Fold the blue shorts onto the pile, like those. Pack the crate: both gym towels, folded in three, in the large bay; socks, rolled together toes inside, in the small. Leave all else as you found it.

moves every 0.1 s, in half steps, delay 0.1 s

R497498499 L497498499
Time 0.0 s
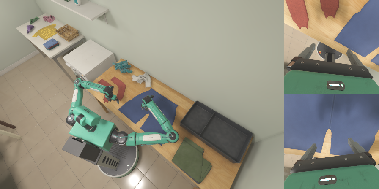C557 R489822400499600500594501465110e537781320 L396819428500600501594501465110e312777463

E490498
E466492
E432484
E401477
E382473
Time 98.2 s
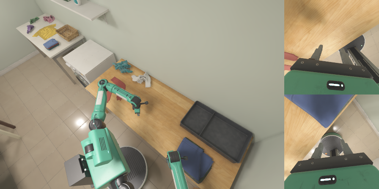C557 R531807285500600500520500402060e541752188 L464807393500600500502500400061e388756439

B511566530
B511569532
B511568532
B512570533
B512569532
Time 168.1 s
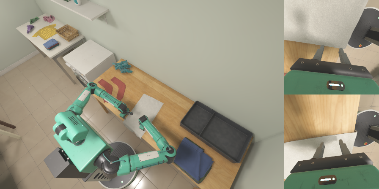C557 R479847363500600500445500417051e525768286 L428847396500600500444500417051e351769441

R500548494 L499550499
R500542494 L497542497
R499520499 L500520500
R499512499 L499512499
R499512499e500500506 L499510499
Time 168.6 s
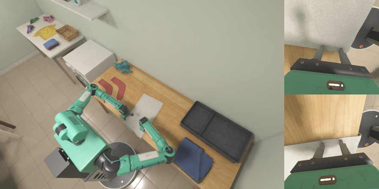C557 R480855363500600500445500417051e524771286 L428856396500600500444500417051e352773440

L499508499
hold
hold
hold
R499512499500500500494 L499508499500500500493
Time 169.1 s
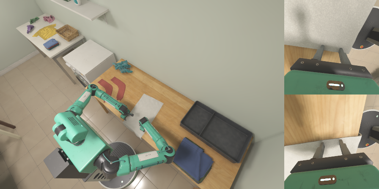C557 R480855363500600500445500417051e524771287 L428856396500600500444500417051e352774440

hold
hold
hold
R499512499500500500493 L499508499499500501494
hold
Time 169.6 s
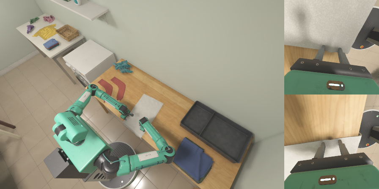C557 R480855363500600500445500417039e524771287 L429856396500600501444500417039e352774440

hold
hold
R500512497499500501493 L499508499500500500492
hold
hold
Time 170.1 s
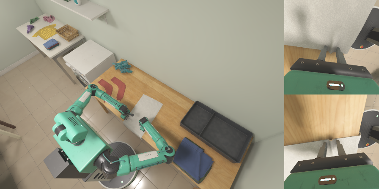C557 R480855363500600500445500417032e524771287 L429856396500600500444500417032e352774440

hold
R499512496500500500493 L497508500499500501494
hold
hold
hold
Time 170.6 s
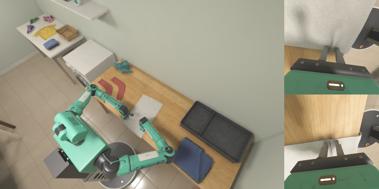C557 R480855363500600501445500417026e524771286 L429856396500600500444500417026e352774440

R499512496500500500493 L497508500500500500493
hold
hold
hold
R499512496497500500493 L496508498500500500493
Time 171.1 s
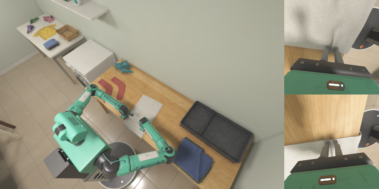C557 R480855363500600501445501417019e524771286 L429856396500600500444500417019e352774440

hold
hold
hold
R499512496500500500495 L497508500500498503495
hold
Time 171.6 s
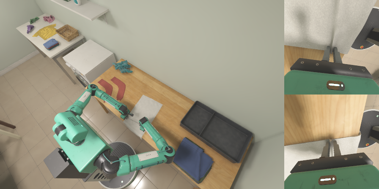C557 R480855363500600500445500417008e524771287 L429856396501600500444500417007e351774440

L497508500500500500500
hold
hold
hold
hold
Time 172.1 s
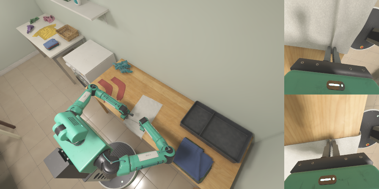C557 R480855363500600501445501417008e524771286 L429856396501600500444500417007e351774440

hold
hold
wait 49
R505494503 L504492507
R512478511 L512474513
R515466516500500500495 L515462516500498500495e509472508
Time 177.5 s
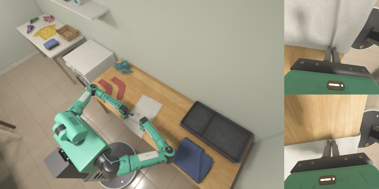C557 R481854364500600500445500417007e524771286 L429855397500600500445500417006e351774440

R513458518 L516458518e509470508
R521452524 L523454525500500500500
R528452531500502500500 L532452536500502500500
R533450537500504500500 L537450542500504500500
R533452537 L536450543
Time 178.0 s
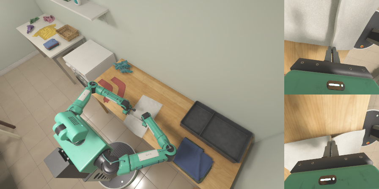C557 R487843371500600500444500417004e526765289 L436843405500600500444500417004e354766442

R532450536500504500500 L534450542500504500500
R529448533 L534448539
R525440528501504499500 L529442533503504497500
R523436523503504497500 L525434528
R517432519504504496500 L523432525503504497500e512460505
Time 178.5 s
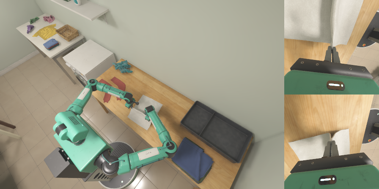C557 R495828380500600501442501419004e526758293 L446828416501600501441501419004e358759443

R517432519503504495500 L521432524504504496500
R517430519503504497500 L520430525506504498500
R517430519503504497500 L520432525504504499500
R519432521503504497500 L524430527503504497500
R517432519503504497500 L523432525504504496500
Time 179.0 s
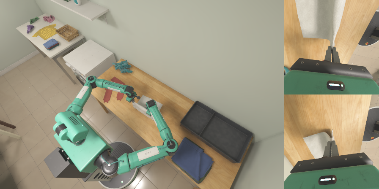C557 R500809386503600504439505421004e527749294 L452809423503600504439505421004e360749444

R517430519504506496500 L523430525504504496500
R516430518504506496500 L520432522504504496500
R513426515504504496500e498460510 L516426518504504496500e513462499
R508424509506502495500 L512422513506504495500e509458498
R507422507506502495500 L509422510506502495500e506462498
